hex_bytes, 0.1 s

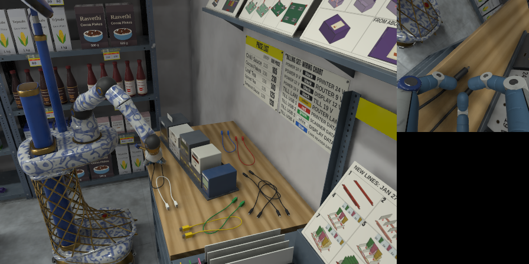R -250 913 1424, -10 80 60, 78 -31 54, 20, tips 0 -19 132, 15 9 132, -15 9 132. Base. Camera 1790, -1 46 89, 100 2 0

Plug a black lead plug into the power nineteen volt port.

7E67DE83D7FA807805DE48007F381581C8138177E4813817800800800
